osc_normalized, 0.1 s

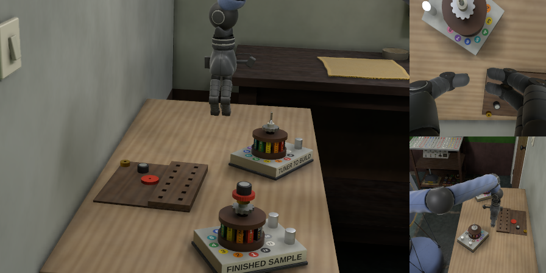R 779 -173 160, -4 0 -100, 12 99 0, 29, tips 0 -26 159, 15 25 160, -15 25 160. Base. Camera 788 1603 718, 2 -94 -33, -100 -3 4

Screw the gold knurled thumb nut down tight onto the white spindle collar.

[0.156, 0.021, -0.046, 0.003, -0.020, 0.020, 0.62, 0.000, 0.000, 0.000, 0.000, 0.000, 0.000, 0.000, 0.000, 0.000, 0.000, 0.000, 0.000]
